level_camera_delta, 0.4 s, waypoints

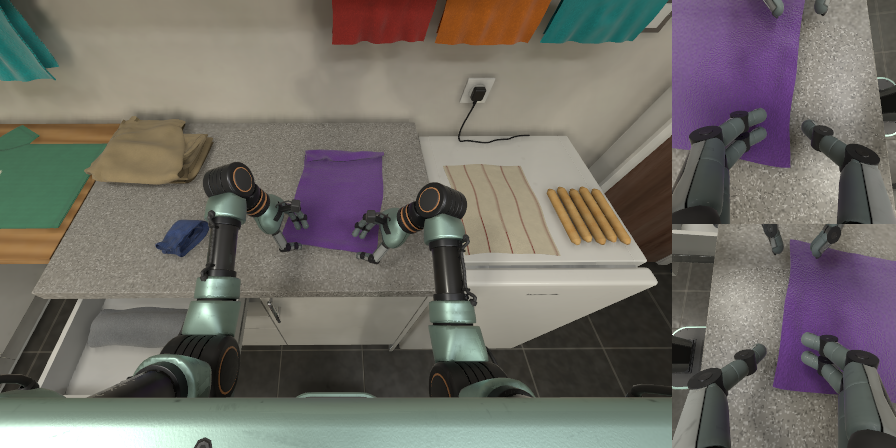R 61 638 368, -58 81 10, 0 -12 99, 38, tips 0 -28 145, 12 27 146, -12 27 147. L -93 637 393, 47 88 6, -9 11 -99, 38, tips 0 28 146, 12 -27 147, -12 -27 147. Base. Head 0 56. Camera 829, 0 83 56, 100 0 0

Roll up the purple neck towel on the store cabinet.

R500521504501500499499t500500500i500501500m500500500 L498521504500500500499t500501500i500500500m500500500 B500500500
